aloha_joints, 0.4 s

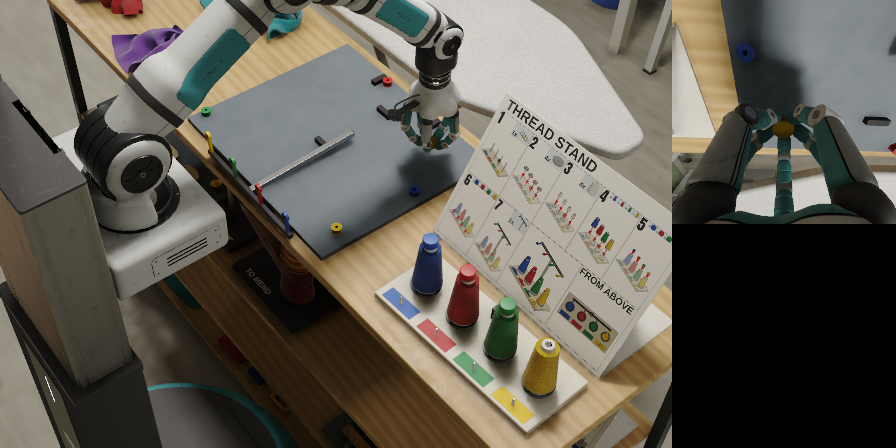R joints 2 49 85 0 46 -40, 674 -22 914, 0 0 -100, 79 62 0, 22, tips 0 -18 147, 17 -5 146, 11 15 147, -12 17 146, -20 -6 146. Torso joints 751. Base. Camera -344 -1069 2259, 41 54 -74, 80 -60 0
[0.038, 0.857, 1.480, 0.003, 0.797, -0.703, 0.14, 0.000, -0.018, 0.147, 0.017, -0.005, 0.146, 0.011, 0.015, 0.147, -0.012, 0.017, 0.146, -0.020, -0.006, 0.146, 0.751, 0.000, 0.000, 0.000]

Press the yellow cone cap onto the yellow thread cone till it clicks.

[0.156, 0.652, 1.706, 0.003, 0.780, -0.822, 0.05, 0.000, -0.005, 0.140, 0.001, 0.000, 0.137, -0.001, -0.002, 0.136, -0.001, 0.002, 0.137, -0.002, -0.001, 0.137, 0.751, 0.000, 0.000, 0.000]
